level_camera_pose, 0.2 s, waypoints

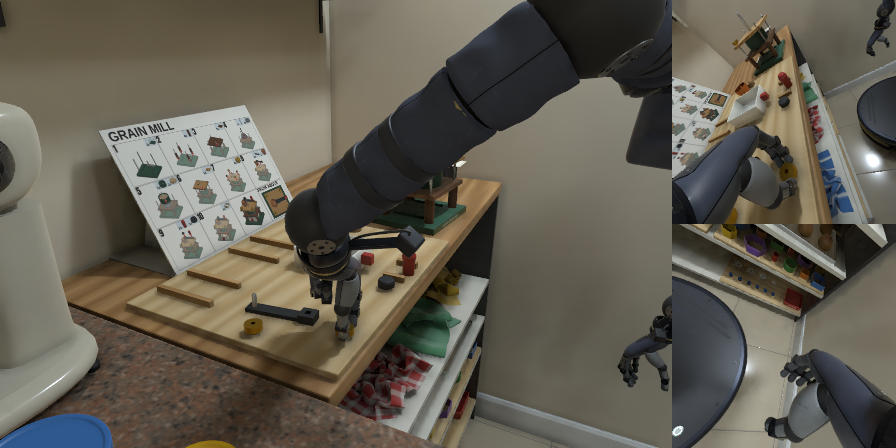R 780 820 1003, 24 93 -28, -61 37 70, 60, tips 15 9 125, 21 84 126, 4 85 125, -12 85 122, -28 87 109. L 8 378 595, -1 100 -1, -16 -1 -99, 19, tips 15 -29 124, 24 -62 125, 7 -64 125, -10 -41 59, -21 -40 53. Camera 1308, 0 35 94, 100 1 0
R695705501524593472439537570060t500500500i500500500m500500500r500500500l500500500 L502594399499600499484499401019t500500500i500500500m500500500r500500500l500500500

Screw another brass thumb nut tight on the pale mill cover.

Ri500499500m500499500 L502592399499600499484499401004t501484495i499508497m499509497r500499498l500500499
